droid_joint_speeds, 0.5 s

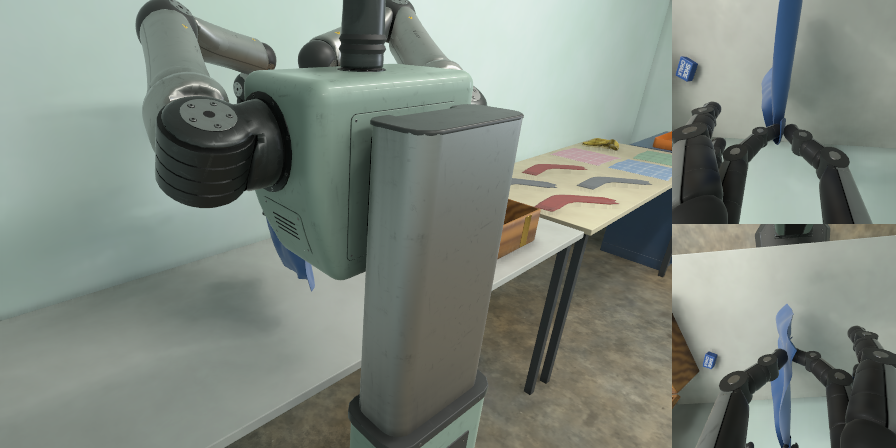R joints 120 27 -101 142 -70 19 115, 320 -90 312, 0 0 -100, -2 100 0, 0, tips 0 -4 144, 23 78 145, 0 13 146, -23 89 140. L joints 115 -9 -115 71 -70 34 81, 546 -90 309, -1 0 -100, -1 100 0, 0, tips 0 8 146, 23 -77 145, 0 -9 148, -23 -78 145. Torso joints 802. Base. Camera -448 450 684, 71 -58 -41, -63 -78 2

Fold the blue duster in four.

[-0.23, -0.14, -0.15, -0.06, 0.02, -0.31, 0.00, 1.00, 0.000, 0.000, 0.000, 0.000, 0.000, 0.000, 0.000, 0.000, 0.000, 0.000, 0.000, 0.000, -0.18, 0.07, -0.03, 0.12, 0.09, -0.23, 0.09, 1.00, 0.000, 0.000, 0.000, 0.000, 0.000, 0.000, 0.000, 0.000, 0.000, 0.000, 0.000, 0.000, 0.000, 0.000, 0.000, 0.000]
